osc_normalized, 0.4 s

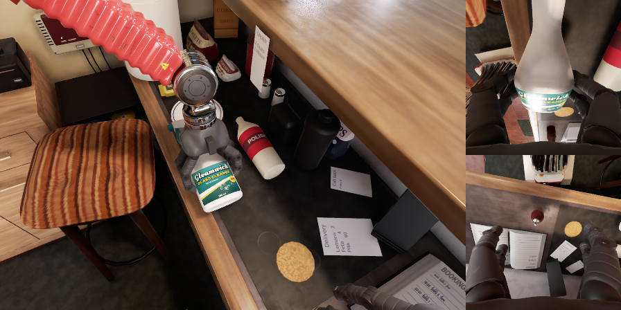R 441 -59 235, -1 0 -100, -1 100 0, 126, tips 18 -74 147, 18 74 147, -18 74 147, -18 -74 147. L 479 328 77, -2 -21 -98, 98 -21 3, 79, tips 19 48 146, 18 -47 147, -18 -48 146, -18 49 146. Camera 312 65 584, 38 44 -81, 79 -61 4

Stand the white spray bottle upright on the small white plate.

[0.000, 0.000, 0.000, 0.000, 0.000, 0.000, -1.00, 0.000, 0.000, 0.000, 0.000, 0.000, 0.000, 0.000, 0.000, 0.000, 0.000, 0.000, 0.000, -0.115, 0.268, 0.194, 0.421, -0.140, -0.059, -0.01, 0.000, 0.000, 0.000, 0.000, 0.000, 0.000, 0.000, 0.000, 0.000, 0.000, 0.000, 0.000]
